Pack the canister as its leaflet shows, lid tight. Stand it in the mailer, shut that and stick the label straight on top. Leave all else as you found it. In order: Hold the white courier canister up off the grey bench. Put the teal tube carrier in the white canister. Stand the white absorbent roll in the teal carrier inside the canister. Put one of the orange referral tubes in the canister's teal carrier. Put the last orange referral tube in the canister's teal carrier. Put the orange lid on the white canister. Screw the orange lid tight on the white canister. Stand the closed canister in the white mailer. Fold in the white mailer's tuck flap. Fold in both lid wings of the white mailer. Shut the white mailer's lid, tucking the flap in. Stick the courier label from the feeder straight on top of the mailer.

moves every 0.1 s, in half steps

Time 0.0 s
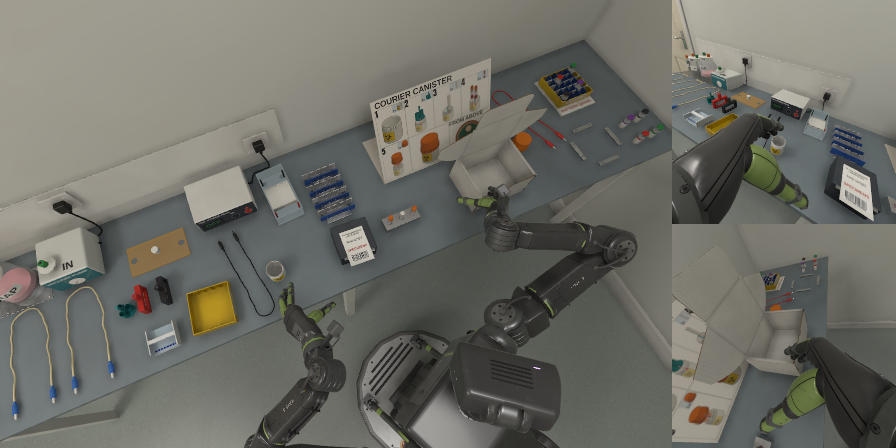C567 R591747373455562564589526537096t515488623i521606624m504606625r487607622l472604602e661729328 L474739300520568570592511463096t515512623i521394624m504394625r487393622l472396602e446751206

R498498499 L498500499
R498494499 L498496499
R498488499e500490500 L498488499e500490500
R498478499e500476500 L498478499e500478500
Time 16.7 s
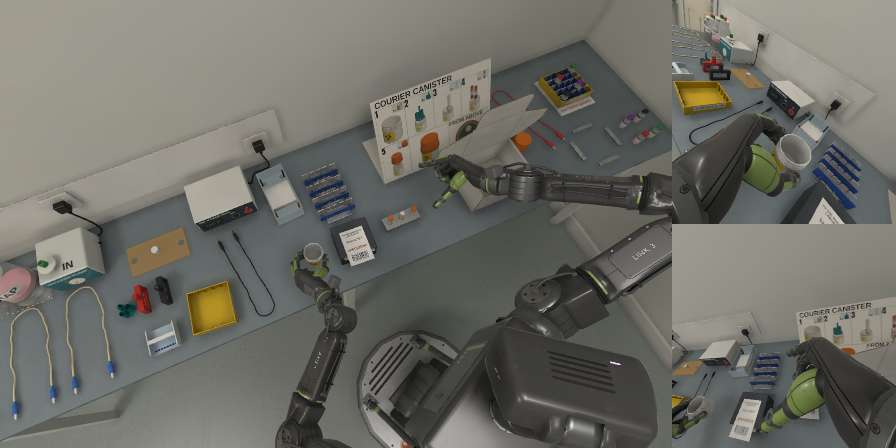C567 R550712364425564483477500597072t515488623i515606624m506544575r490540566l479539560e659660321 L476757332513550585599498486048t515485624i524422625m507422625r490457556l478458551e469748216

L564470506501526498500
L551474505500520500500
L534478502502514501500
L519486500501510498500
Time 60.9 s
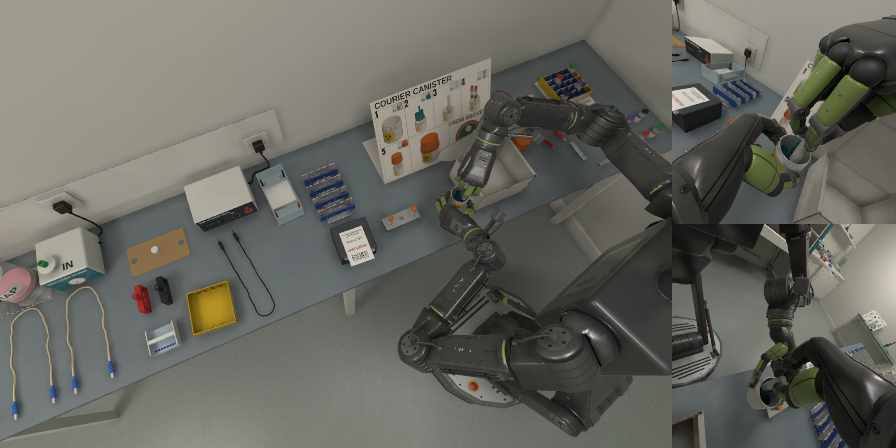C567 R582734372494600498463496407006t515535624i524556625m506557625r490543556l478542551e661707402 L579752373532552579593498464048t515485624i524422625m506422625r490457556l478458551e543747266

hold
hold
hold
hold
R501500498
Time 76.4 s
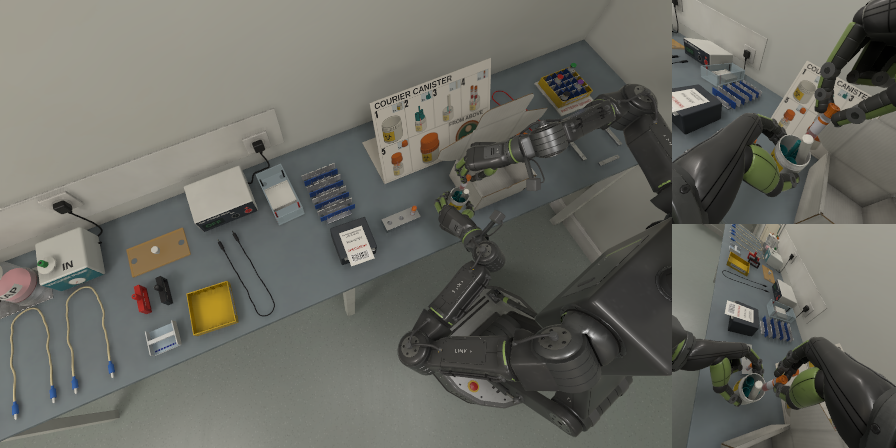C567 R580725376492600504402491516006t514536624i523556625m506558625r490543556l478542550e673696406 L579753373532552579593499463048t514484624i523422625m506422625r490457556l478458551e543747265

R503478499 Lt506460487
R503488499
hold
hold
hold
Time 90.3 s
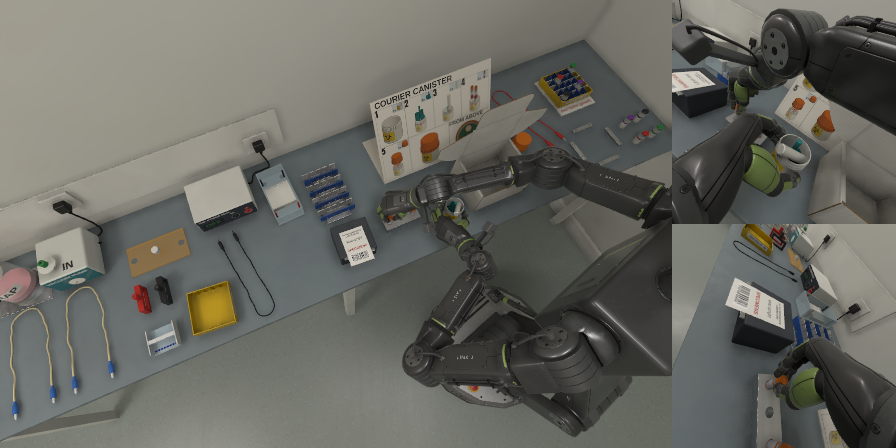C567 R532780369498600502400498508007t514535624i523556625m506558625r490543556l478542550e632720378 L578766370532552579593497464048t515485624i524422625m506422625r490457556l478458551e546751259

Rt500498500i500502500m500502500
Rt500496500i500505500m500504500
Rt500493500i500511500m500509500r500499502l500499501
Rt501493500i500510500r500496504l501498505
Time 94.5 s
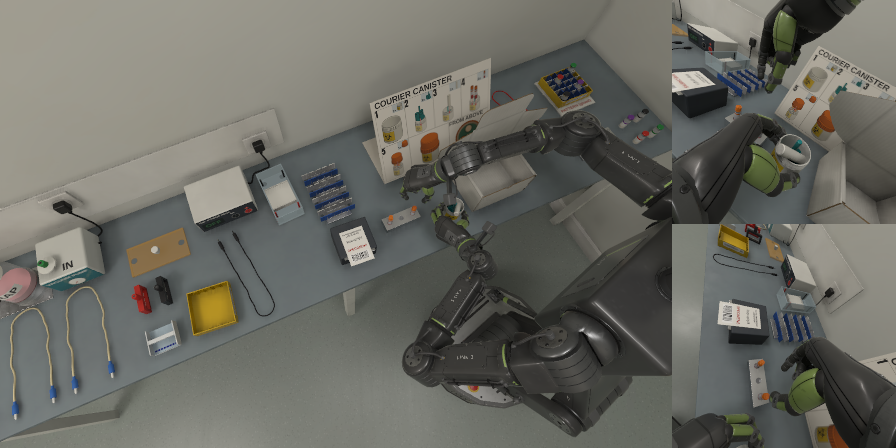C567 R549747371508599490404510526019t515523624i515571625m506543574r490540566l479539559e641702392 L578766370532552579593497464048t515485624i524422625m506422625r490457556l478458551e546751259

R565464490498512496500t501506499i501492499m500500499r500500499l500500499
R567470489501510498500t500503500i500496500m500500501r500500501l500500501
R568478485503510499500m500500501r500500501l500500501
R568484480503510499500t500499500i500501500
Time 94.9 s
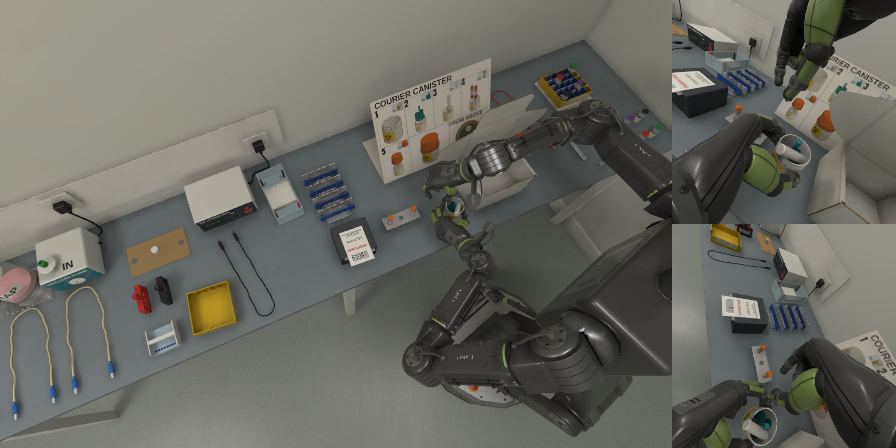C567 R563742369507599491406510534014t515526624i515567625m506543574r490540566l479539560e650699398 L579766370532552579593497464048t515485624i524422625m506422625r490457556l478458551e546751259

R566492477505510499500t500504499i500495499m500500499r500500499l500500499
R561500476508512498500t500502500i500499500m500501500r500500499l500500499
R550508476507510497500t500503500i500498500m500500499
R535514481504508498500t500506499i501494499m500500498r500501498l500500498
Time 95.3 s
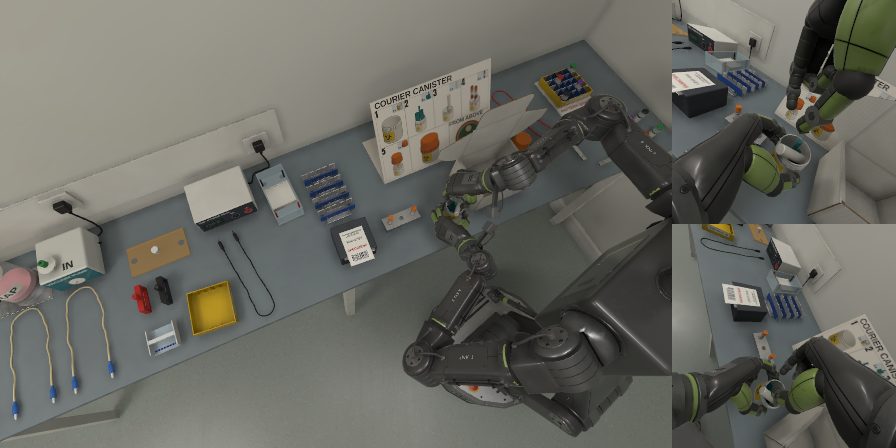C567 R575743364508600495410509542010t515529624i515565625m506543574r490540565l478539559e656699401 L579766370532552579593497464048t515485624i524422625m506422625r490457556l478458551e546751259

R521518489503504499500t500501500i500499500m500500501r500500501l501500500
R510518495t500498501i500502501m500500501r500500501
R505516496501500498500i499504501
R504514498l500500501
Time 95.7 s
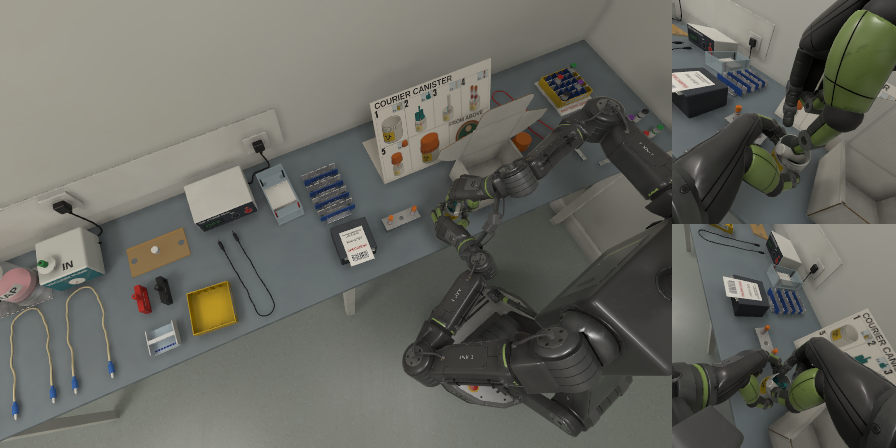C567 R577747363508600496410509543011t515528625i515565625m506543574r490540566l479539559e656701401 L578766370532552579593497464048t515485624i524422625m506422625r490457556l478458551e546751259

R503510499t500499500
R503506499
hold
hold
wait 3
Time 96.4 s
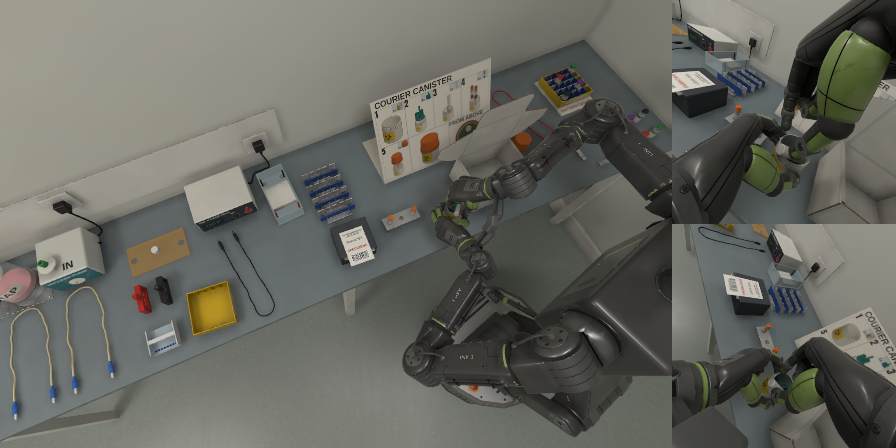C567 R577748363509600496410509543012t515528624i515566625m506543574r490540566l479539560e656702401 L579766370532552579593497464048t515485624i524422625m506422625r490457556l478458551e546751259

R503506499
R504514498
R504518498
R504518500
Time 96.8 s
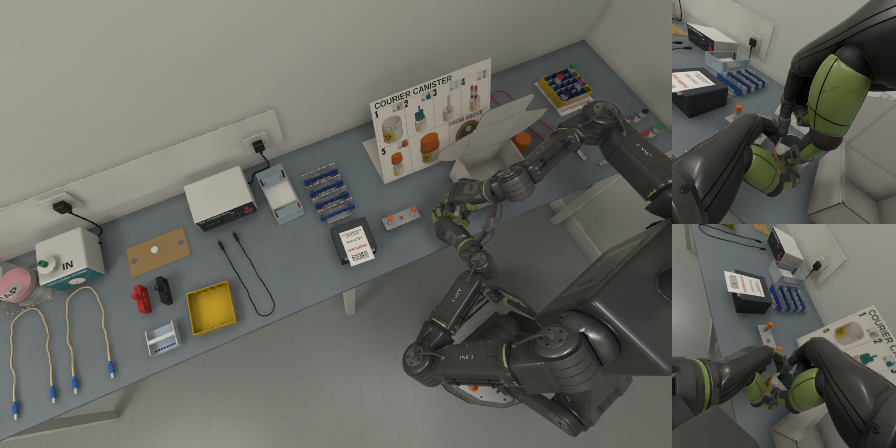C567 R577752363509600496410509543012t515528624i515566625m506543574r490540566l479539560e656704401 L579766370532552579593497464048t515485624i524422625m506422625r490457556l478458551e546751259

R504516500
R503512499
R504508498
R504504498
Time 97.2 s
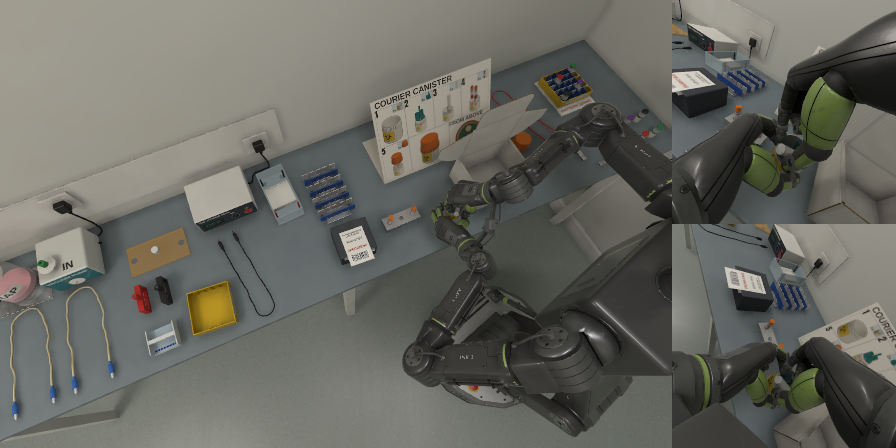C567 R577754363508600496410509543012t515528624i515566625m506543574r490540566l479539560e657706401 L579766370532552579593497464048t515485624i524422625m506422625r490457556l478458551e546751259

R501502498
hold
R503498499
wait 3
R503500499t500506500i500495500
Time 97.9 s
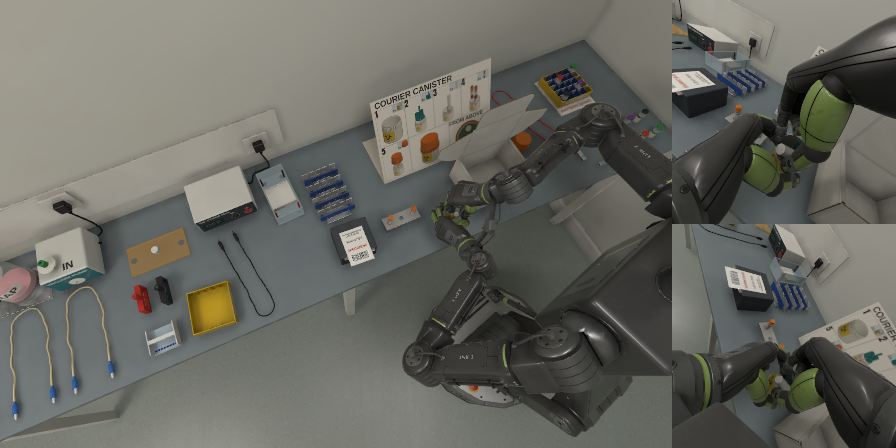C567 R577755363508600496410509543011t515528624i515565625m506543574r490540566l479539560e657706401 L579766370532552579593497464048t515485624i524422625m506422625r490457556l478458551e546751259

hold
Rt500505500i501494500
R502498501t500503499i500497499
Rt500507498i501493498m500500498r500500498l500500498
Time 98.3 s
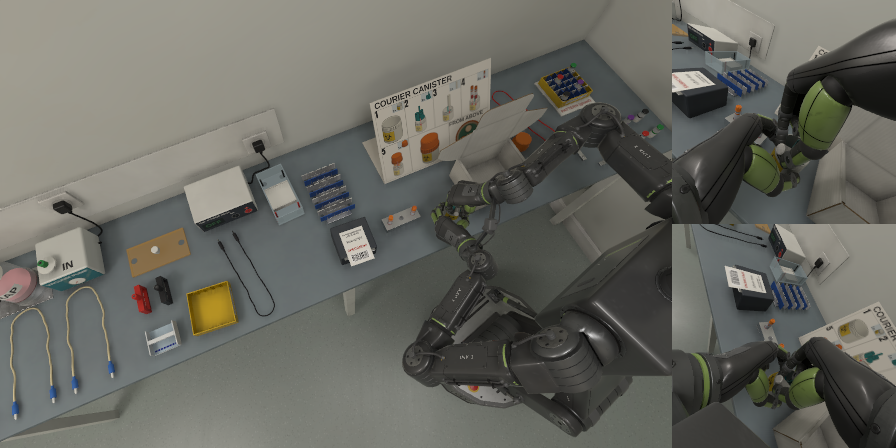C567 R577755363509600496410509543003t515533624i516560625m506543574r490540566l479539560e657706401 L579766370532552579593497464048t515485624i524422625m506422625r490457556l478458551e546751259

R503498499t501510497i502490497m500500497r500500497
Rm500500497l501500497
Ri501491497m500500497r500500497
Rm500500497r500500497l501501497
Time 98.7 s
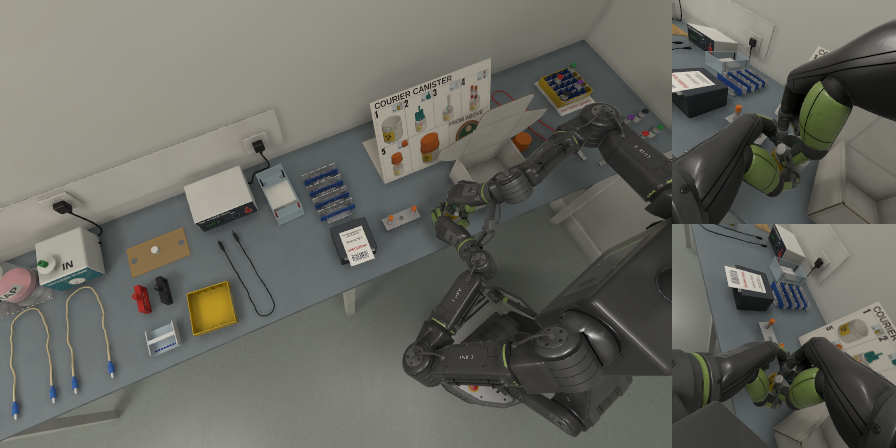C567 R578755363509600496410509543002t515534624i516559625m506544570r490540562l479539556e657706401 L579766370532552579593497464048t515485624i524422625m506422625r490457556l478458551e546751259

Rm500500497r500500497
Rt501510497m500500497r500500497l500500498
R501494498m500500497r500500497l500500498
R500488496
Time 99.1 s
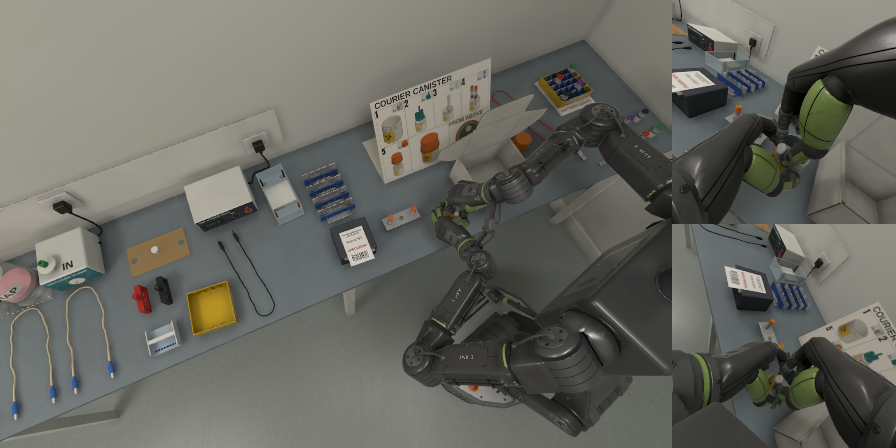C567 R577754363509600496410509543002t515534624i516559625m507544566r491540559l479540553e657706401 L579766370532552579593497464048t515485624i524422625m506422625r490457556l478458551e546751259

R500478496m500500497r500501498l500501498
R500468496499500502500
R500464500492502505500
R504466505488502509500m500501498r499501499l500501499
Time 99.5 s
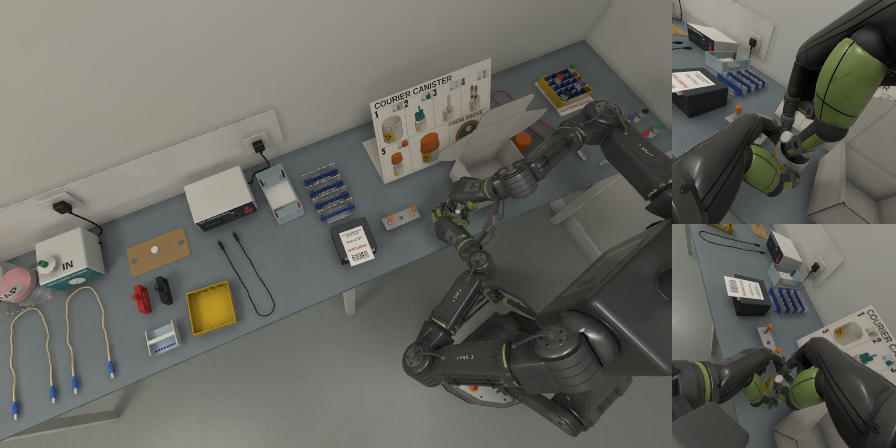C567 R577748363506600492410509544002t515534624i516559625m507544564r491541557l479541552e657704401 L578766370532552579593497464048t515485624i524422625m506422625r490457556l478458551e546751259

R507472511479504515500
R508482517470506519500
R511488521465506523500r500502499
R511492521464506525500e575530511
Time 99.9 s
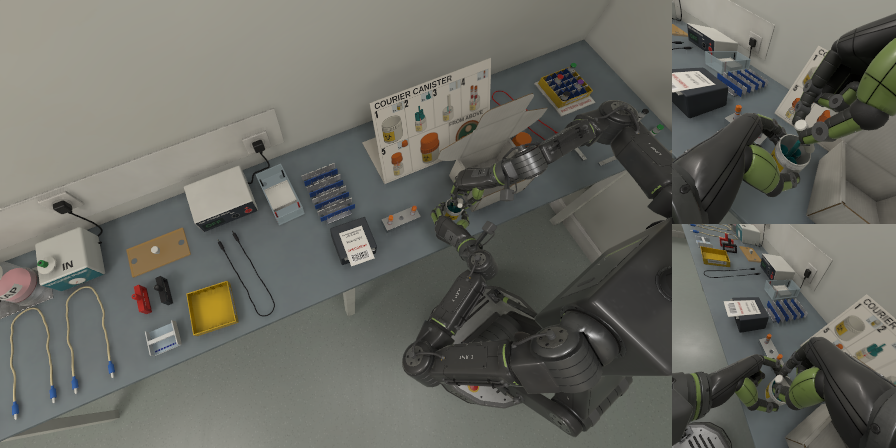C567 R578744366490595470411505546002t515534624i516559625m507545562r490543556l478542551e670708404 L579766370532552579593497464048t515485624i524422625m506422625r490457556l478458551e546751259

R509494520464508525500
R507494519461508526500
R507494519461506526500
R509494520464506525500
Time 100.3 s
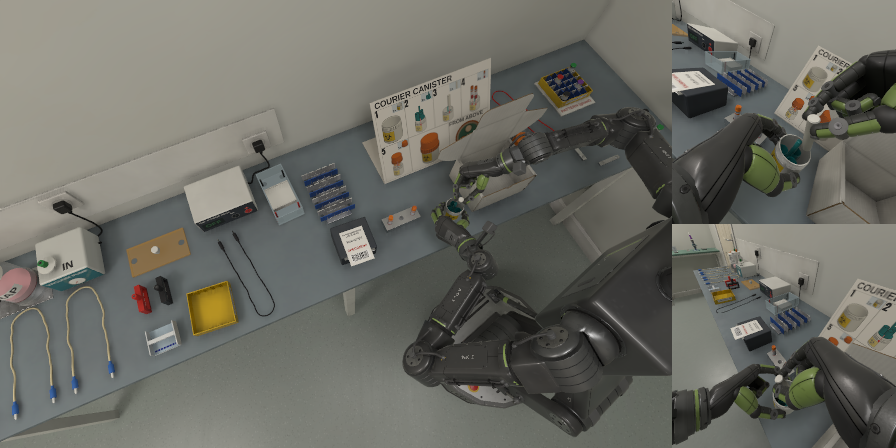C567 R579742370472579446413502549002t515534624i516559625m507545562r490543556l478542551e685716405 L579766370532552579593497464048t515485624i524422625m506422625r490457556l478458551e546750259

R510496518464508525500
R508496517464508525500
R507496516465506523500
R506496513469506521500
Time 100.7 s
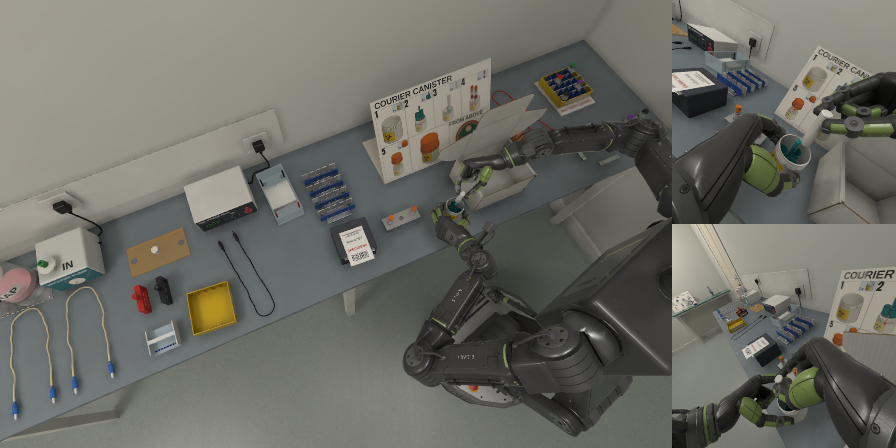C567 R580741374456556430415500553002t515534624i516559625m507545562r490543556l478542551e696723402 L579766371532552579593497464048t515485624i524422625m506422625r490457556l478458551e546750259

R504498509476506516500
R501498505487504511500
R502498501
R501498498497500501500
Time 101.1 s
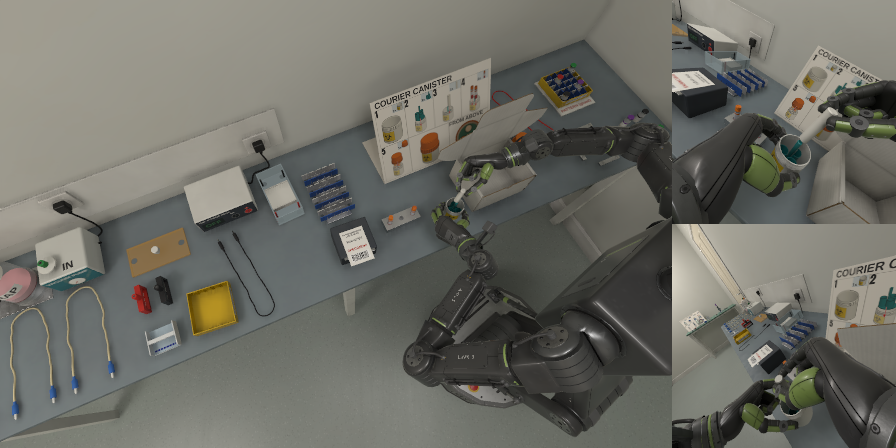C567 R580741375451547427417500555002t515534624i516559625m507545562r490543556l478542551e700726400 L579766371532552579593497464048t515485624i524422625m506422625r490457556l478458551e546750259

hold
hold
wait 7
R500498496
R499498495
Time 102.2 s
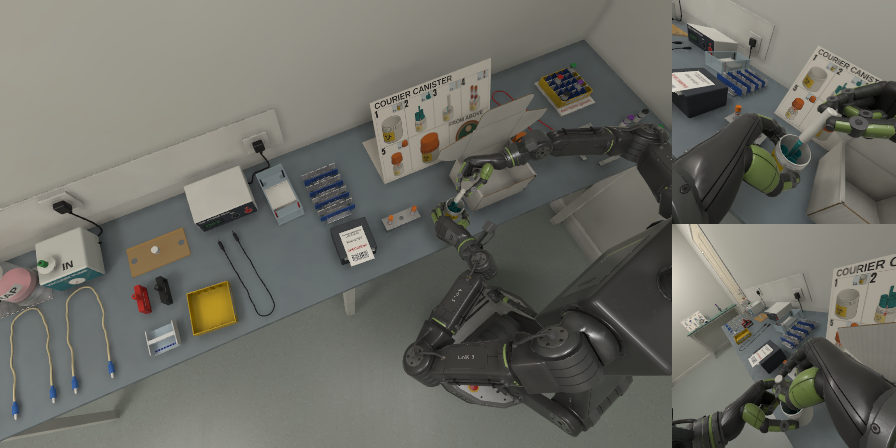C567 R580741375451546426417500555002t515534624i516559625m507545562r490543556l478542551e700726400 L579766371532552579593497464048t515485624i524422625m506422625r490457556l478458551e546751259

hold
hold
hold
R500496500502500497500
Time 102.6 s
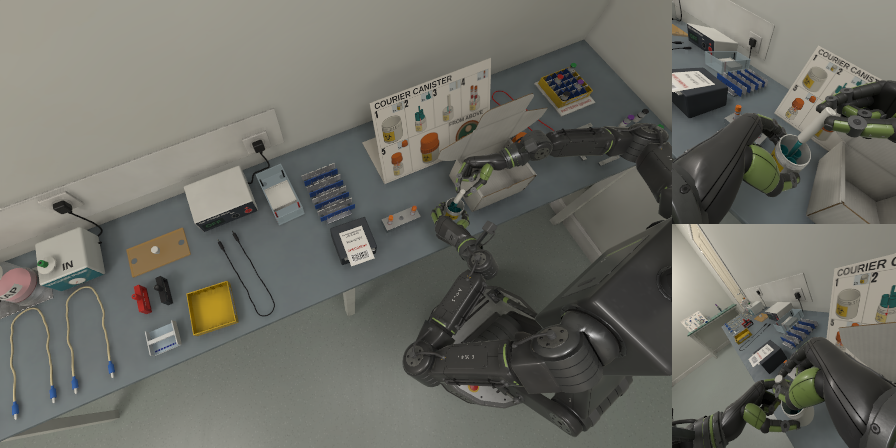C567 R580741375451547426417500555002t515534624i516559625m507545562r490543556l478542551e699726400 L579766371532552579593497464048t515485624i524422625m506422625r490457556l478458551e546751259

R498496503504500493500
R497494505506500490500
R497494505507500488500
R499498502503500490500
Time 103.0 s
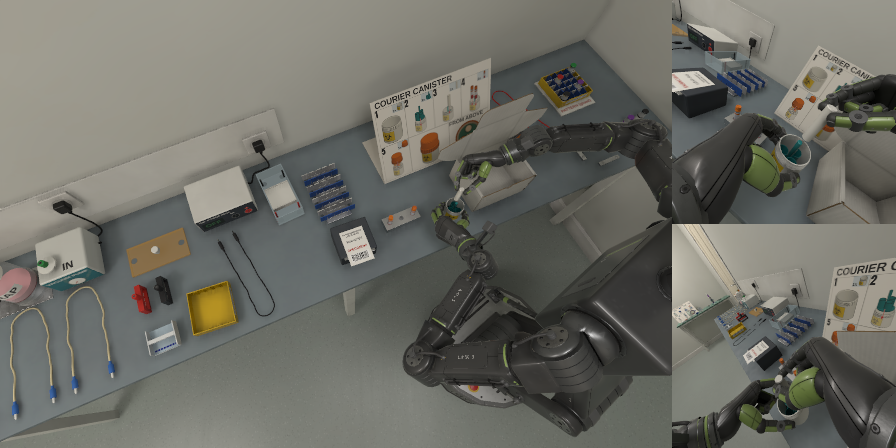C567 R579740376455553428417504555002t515534624i516559625m507545562r490543556l478542551e697723401 L579766371532552579593497464048t515485624i524422625m506422625r490457556l478458551e546751259

R500506500501500494500
R501518498
R501524498
R501522498e501504498
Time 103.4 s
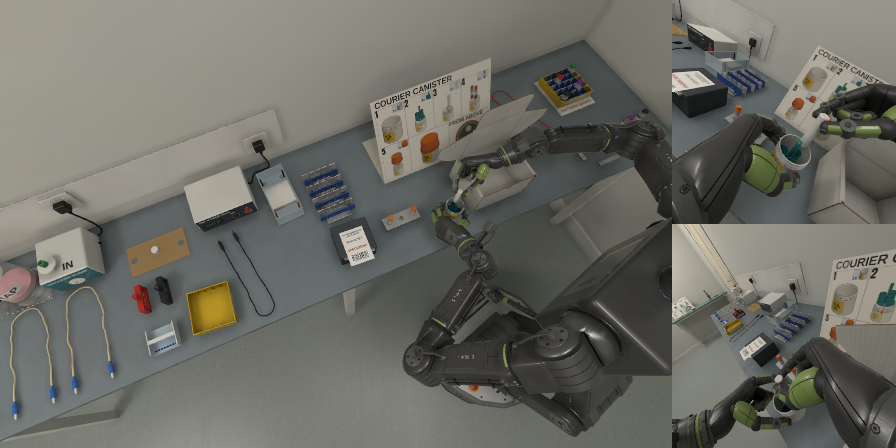C567 R579745376456554428417506555002t515534624i516559625m507545562r490543556l478542551e697724401 L579766371532552579593497464048t515485624i524422625m506422625r490457556l478458551e546751259

R499516497
hold
R502500497
hold
hold
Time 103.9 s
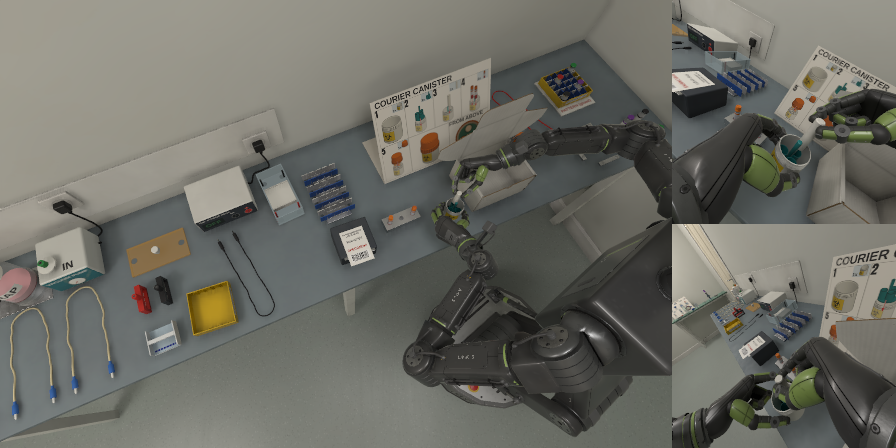C567 R579746376456554428417506555002t515534624i516559625m507545562r490543556l478542551e697724401 L579766371532552579593497464048t515485624i524422625m506422625r490457556l478458551e546750259

hold
R501502498
R504506498
R504508498
R501508498
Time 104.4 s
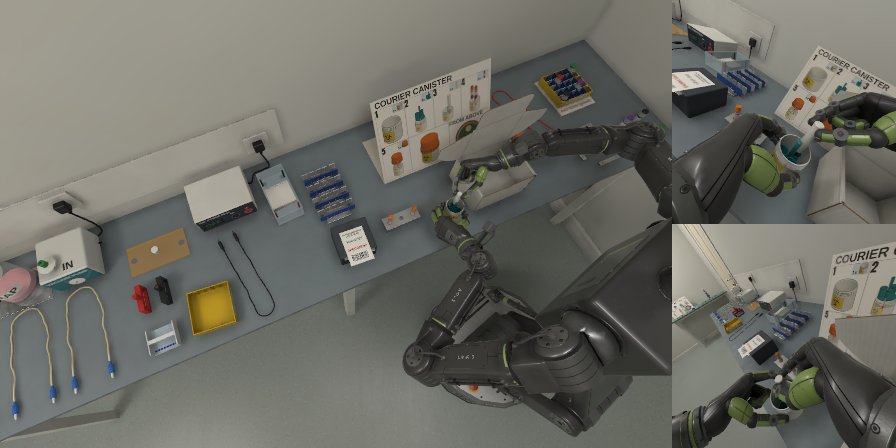C567 R580748376456554428417506555002t515534624i516559625m507545562r490543556l478542551e697725401 L579766371532552579593497464048t515485624i524422625m506422625r490457556l478458551e546750259

R501508498
R501506498
R501504498
R499502497
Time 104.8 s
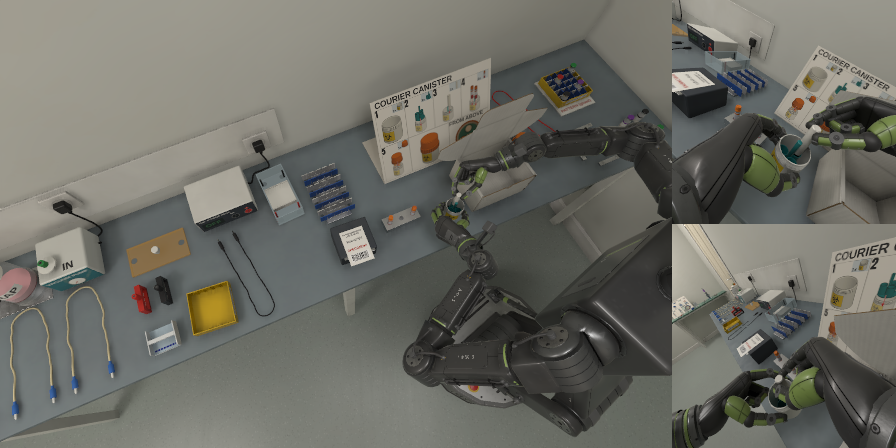C567 R580749376456554428417506555002t515534624i516559625m507545562r490543556l478542551e697726400 L579766371532552579593497464048t515485624i524422625m506422625r490457556l478458551e546750259

R500504496
R502504497
R501504498
R501506498
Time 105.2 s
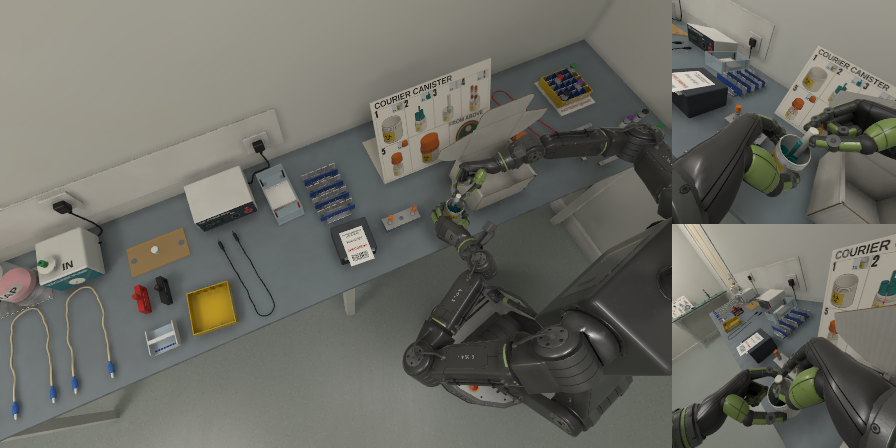C567 R580751376456554428417506555002t515534624i516559625m507545562r490543556l478542551e697726400 L579766371532552579593497464048t515485624i524422625m506422625r490457556l478458551e546750259

R501510498
R501510498
R502508497
R502510497
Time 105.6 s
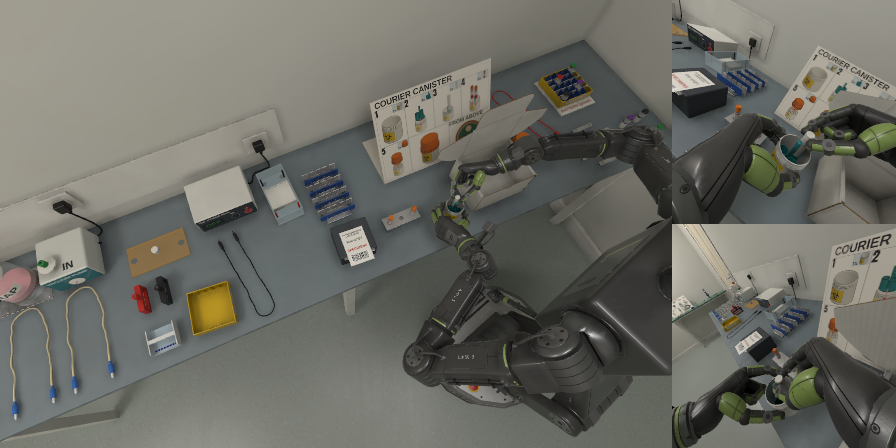C567 R580753376456554428417506555002t515534624i516559625m507545562r490543556l478542551e697727400 L579766371532552579593497464048t515485624i524422625m506422625r490457556l478458551e546750259

R501510498
R501508498
R501506498
R501504498
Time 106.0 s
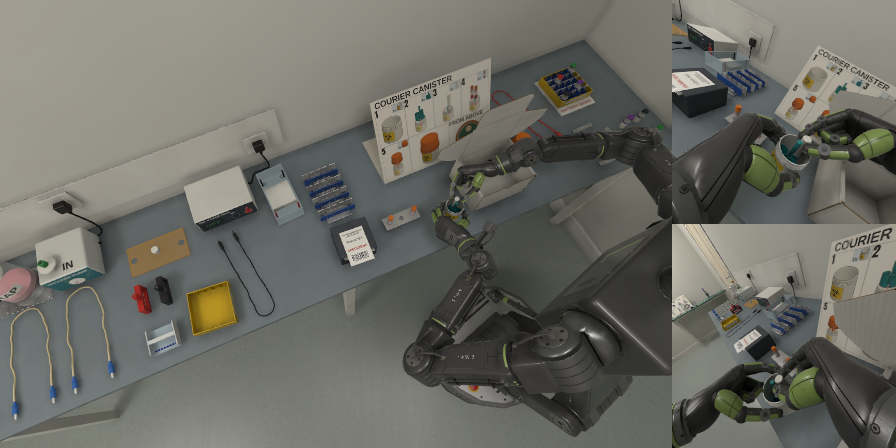C567 R580755376456554428417506555002t515534624i516559625m507545562r490543556l478542551e697728399 L579766371532552579593497464048t515485624i524422625m506422625r490457556l478458551e546750259

R501502498
hold
hold
hold
Rt501505499i501496499
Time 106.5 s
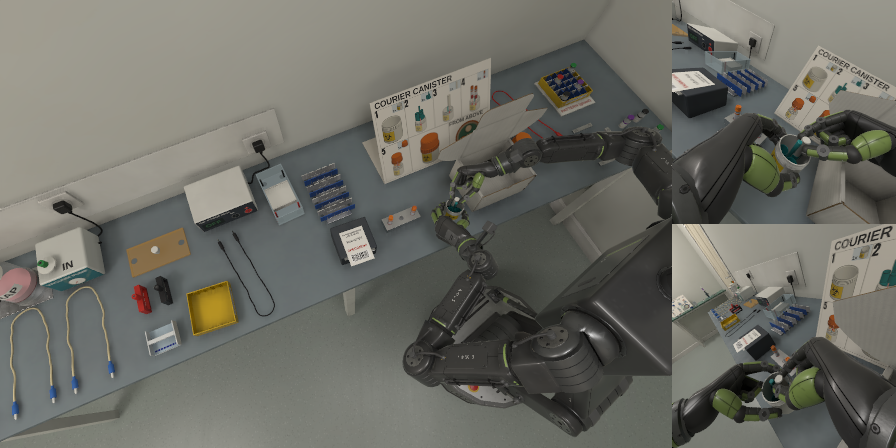C567 R580756376456554428417506555002t515534624i516559625m507545562r490543556l478542551e697729399 L579766371532552579593497464048t515485624i524422625m506422625r490457556l478458551e546750259

Rt501500500i500499500
Rt500498500i500502500
Rt500496500i500504500
Rt499495500i499506500m500500502r500499502l500499501
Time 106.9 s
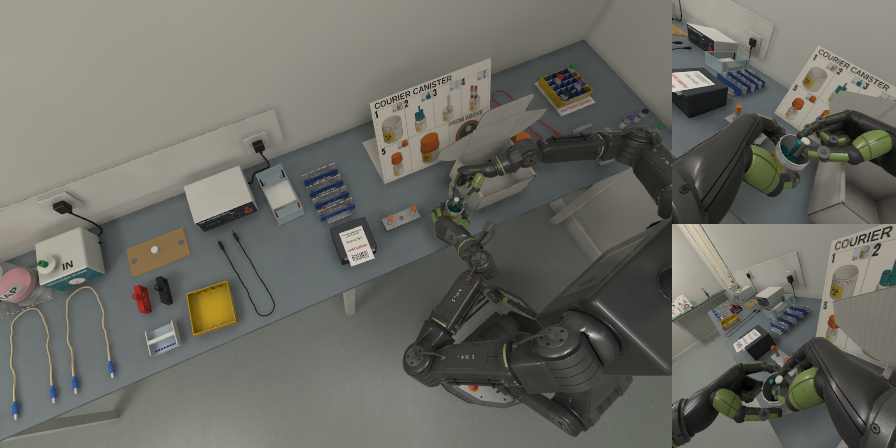C567 R580756376456554428417506555007t515531624i516562625m507545563r490543556l478541551e697729399 L579766371532552579593497464048t515485624i524422625m506422625r490457556l478458551e546750259

Rm500497504r500496504l501497503
Rt500497500m500499507r500499505l500498505
Rm500500504r500499503l500499503
Rm500500503r500500502l500500502
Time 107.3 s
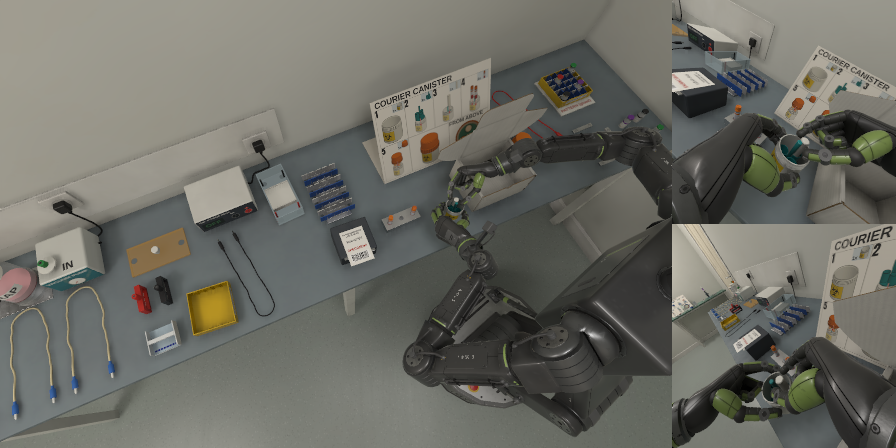C567 R580756376456554428417506555012t515527624i515567626m507543569r490541562l478539556e697729399 L579766371532552579593497464048t515485624i524422625m506422625r490457556l478458551e546750259

Rm500500502r500500502l501500502
Rr500500502
Rm499500502r500500502
Rm499500502r500500502l500500502
Rt500488500i500511500m500500502r500500502
R501496498t500487500i500512500m500500502r500500502l500500502
R502488501t500490500m500500502
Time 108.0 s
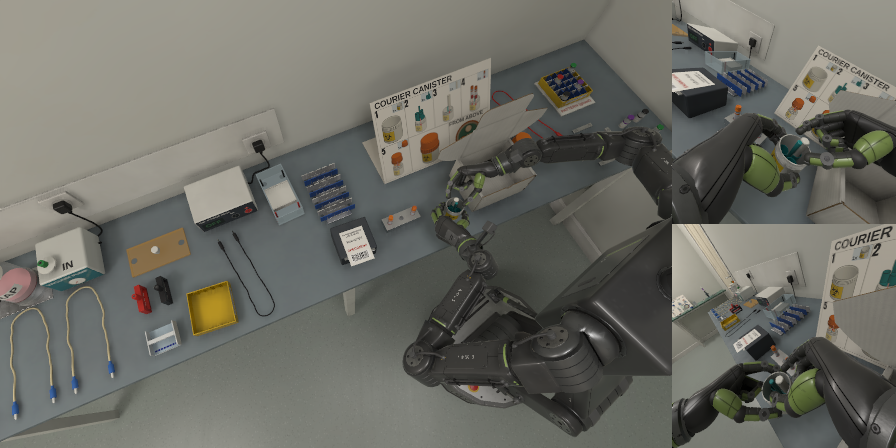C567 R580756376456554428417506555025t515519624i515575626m506543572r490541565l479539559e697729399 L579766371532552579593497464048t515485624i524422625m506422625r490457556l478458551e546750259

R506478506m500501502
R507464511
R510450515
R511450513
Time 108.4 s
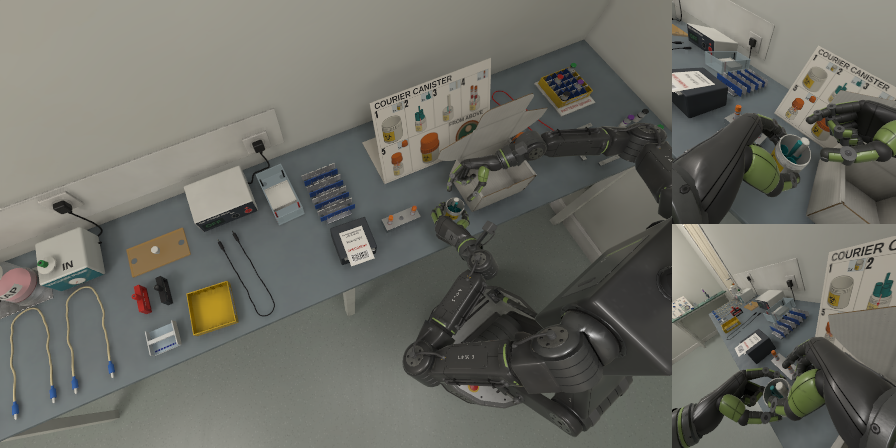C567 R581749379456554428417506556031t515515624i515579626m506544574r490541566l479539560e699725400 L579766371532552579593497464048t515485624i524422625m506422625r490457556l478458551e546750259

R508458510
R505474503
R502488501
R501496498
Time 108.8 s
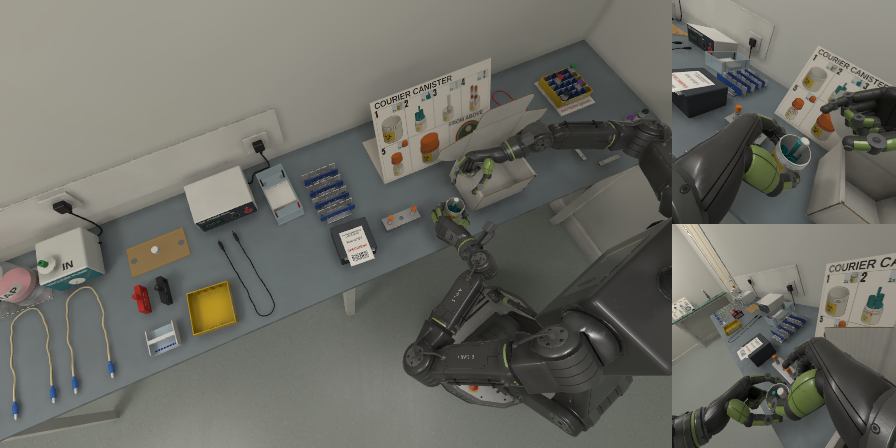C567 R582743380456554428417506555031t515515624i515579626m506544574r490541566l479539560e700723401 L579766371532552579593497464048t515485624i524422625m506422625r490457556l478458551e546750259

hold
Lt505459486
Rt500499500i500502500m500500501 L501496498
Rt500494501i502508501m499501511
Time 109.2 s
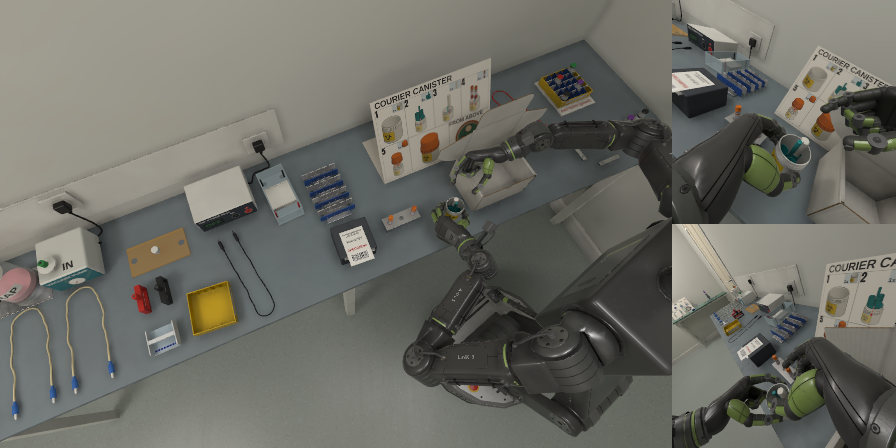C567 R582743380456554428417506555032t515514624i515580626m506544575r490541566l479539560e700723401 L579766371532552579593497464048t516484624i524421625m506422625r490457556l478458551e546750259

Rt500484501i505515501m498511532
Rt500478499i506521499m499541546
Rt500480498i506518498m501555536
Ri504511498m502543517
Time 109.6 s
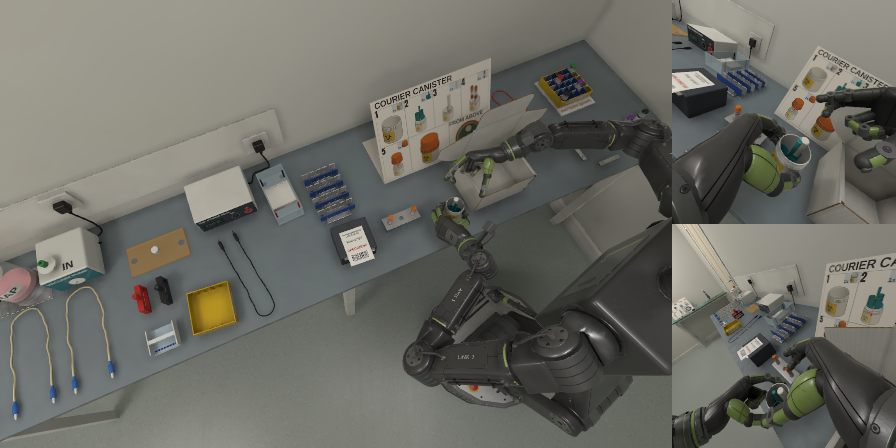C567 R582743380456554428417506555092t515490624i522604625m505589625r490541566l479539560e700723401 L579766371532552579593497464048t516484624i524421625m506422625r490457556l478458551e546750259

Rm502526502
Ri501501500
Rm500506499 Lt503460487
hold
hold
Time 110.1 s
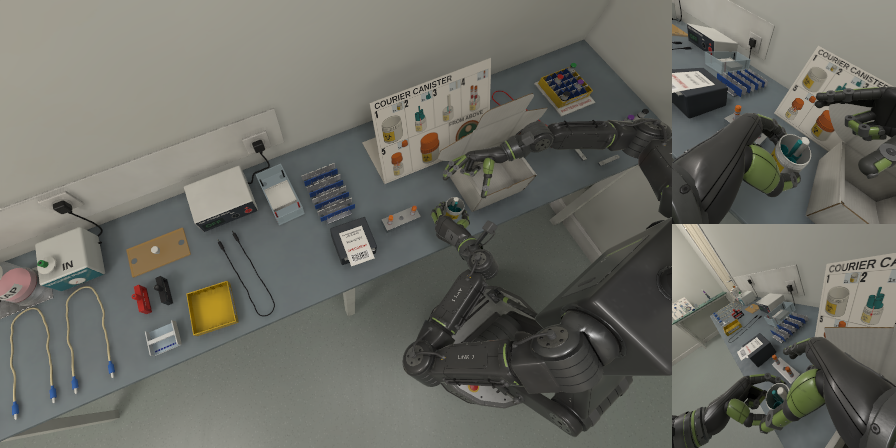C567 R582743380456554428417506555096t515488623i523605625m506606625r490541566l479539560e700723401 L579766371532552579593497464048t515484624i524421625m506422625r490457556l478458551e546750259

hold
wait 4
R488498493507500497500t500515502i500489501m500489500 L500500496
R473498486513498494500t500517502i500488501m500488500 L501504491
R452500478525496490500i500489500m500488500e438482514 L502508485502498501500
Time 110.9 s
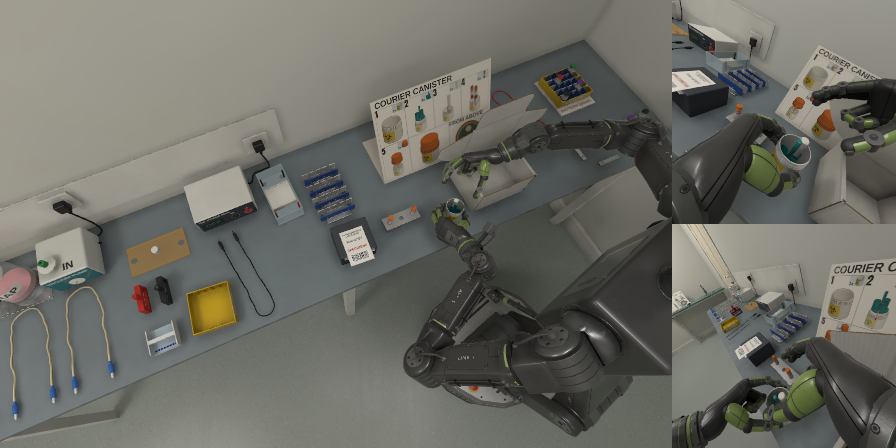C567 R578744379459560432417505555077t515502625i523593626m506596625r490541566l479539560e696722402 L579767370532552579594497465048t515484624i524421625m506422625r490457556l478458551e546751258

R436504475534494486500t500509499i500491499m500488500 L503508480
R421506476543492484500t500509500i500490500m500488500 L504510479501498503500
R414508480546490481500t500505500i500489500m500488500 L504510482
R413512489549488481500t500505500i500495500m500495500 L502508485
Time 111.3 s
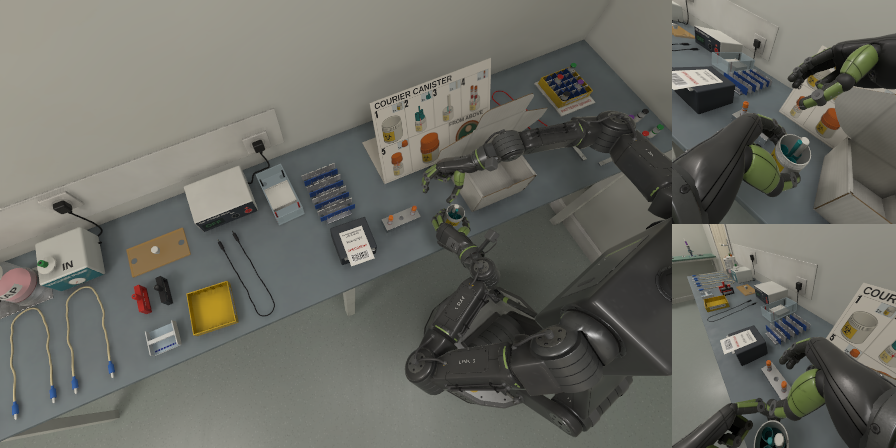C567 R561747375472583452413500549055t515511625i523581626m506581625r490541566l479539560e673717403 L579769366530552580594499466048t515484624i524421625m506422625r490457556l478458551e547752255

R414518499551488482500i500496500m500496500 L502504489
R417528506549488481500 L501500494
R420536508547488480500e390464454
R431540510543490479500t500506499i500496499m500496499r500500499l500500498 L503498499
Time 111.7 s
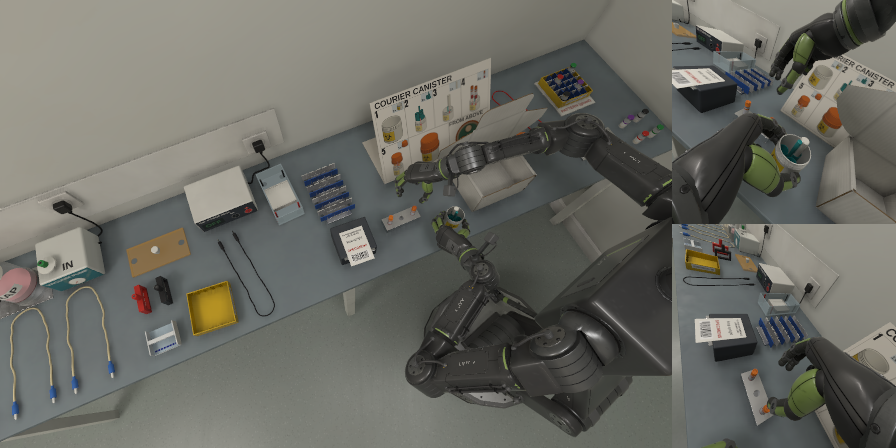C567 R543755377490598483408498540050t515514624i523578626m506579625r490541566l479539560e648709396 L579770365530552580594499466048t515484624i524421625m506422625r490457556l478458551e547752253

R443540510536492482500t500502500i500499500m500499500r500499500l501500500
R461534507526494488500i500501500m500501500
R479524504517496492500t500498500r500500501l500500501
R493512503t500499500
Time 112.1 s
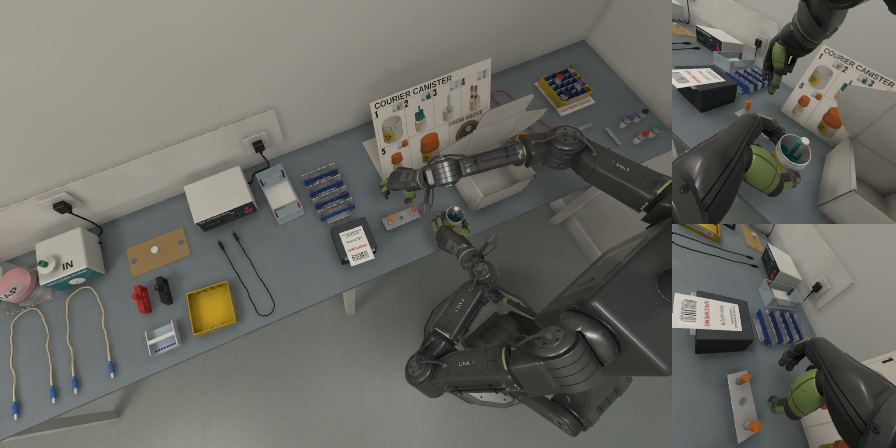C567 R535762379500600500407500536048t515515624i523578625m506579625r490540566l479539559e634707386 L579770365530552580594498466048t515484624i524421625m506422625r490457556l478458551e548752253

Lt502460487
hold
R503498499500500500500
hold
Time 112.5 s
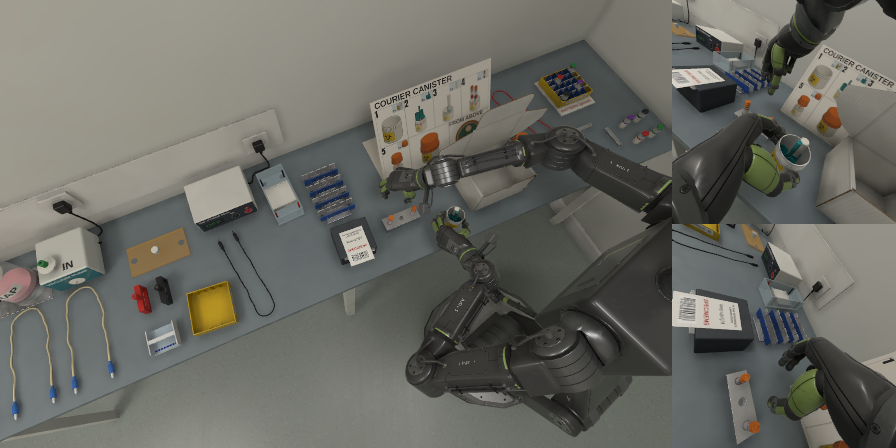C567 R535762379500600500407500536049t515515624i523578625m506579625r490540566l479539560e633707385 L579770365530552580594498466048t514484624i524422625m506422625r490457556l478458551e548752253

hold
hold
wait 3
R504498500
R506498501
